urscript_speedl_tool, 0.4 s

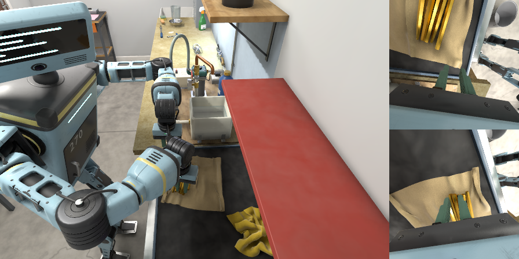R -44 717 469, -1 100 0, -98 -1 21, 19. L -104 691 647, 0 100 -1, -100 0 3, 26. Base. Camera 746, 0 67 74, 100 0 0

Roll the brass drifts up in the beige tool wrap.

speedl(in_tool([0.037, 0.052, -0.031, 0.00, 0.00, -0.22]), a=5) # right
rq_move(211) # right
speedl(in_tool([-0.001, 0.012, 0.019, 0.00, 0.00, -0.08]), a=5) # left
rq_move(195) # left
set_base([0.000, 0.000, 0.000])
